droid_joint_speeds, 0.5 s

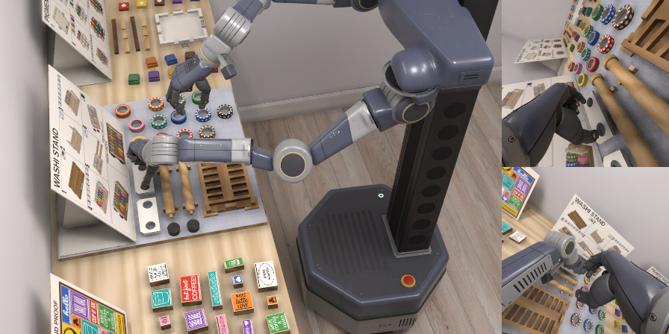R joints -8 99 -72 60 56 -92 59, 574 105 294, -1 0 -100, 100 6 -1, 32, tips 15 23 124, 23 71 125, 6 71 125, -10 40 66, -22 39 60. L joints 8 68 -40 27 71 -63 -93, 722 90 56, 39 2 -92, -7 100 0, 41, tips 15 -9 125, 16 -85 125, 6 -44 75, -10 -40 66, -21 -39 60. Torso joints 541. Base. Camera 567 1299 1476, -7 -64 -77, -99 13 -2

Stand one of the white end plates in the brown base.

[-0.05, 0.01, 0.00, -0.08, -0.01, 0.01, -0.03, 0.66, 0.000, 0.000, 0.000, 0.000, 0.000, 0.000, 0.000, 0.000, 0.000, 0.000, 0.000, 0.000, 0.000, 0.000, 0.000, 0.00, 0.00, 0.00, 0.00, 0.00, 0.00, 0.00, 0.58, 0.000, 0.000, 0.000, 0.000, 0.000, 0.000, 0.000, 0.000, 0.000, 0.000, 0.000, 0.000, 0.000, 0.000, 0.000, 0.000, 0.000, 0.000, 0.000]
